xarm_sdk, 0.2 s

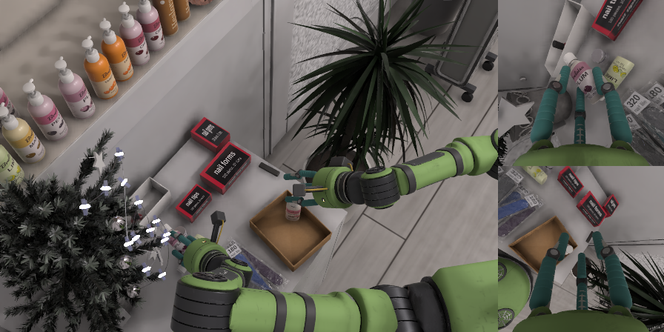R 412 291 866, 45 58 -68, 62 35 70, 43. L 369 561 754, 64 48 -60, 31 -87 -38, 41. Camera -92 440 1891, 49 -5 -87, -15 -99 -3
right.set_servo_cartesian([412.3, 291.0, 865.8, 134.3, -11.7, 131.1])
right.set_gripper_position(356)
left.set_servo_cartesian([368.7, 560.7, 753.5, -147.4, -45.0, -5.0])
left.set_gripper_position(338)

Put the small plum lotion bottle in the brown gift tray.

right.set_servo_cartesian([406.5, 307.0, 908.8, 137.7, -21.9, 131.1])
left.set_servo_cartesian([382.6, 523.5, 776.5, -140.8, -49.1, -22.4])
left.set_gripper_position(238)
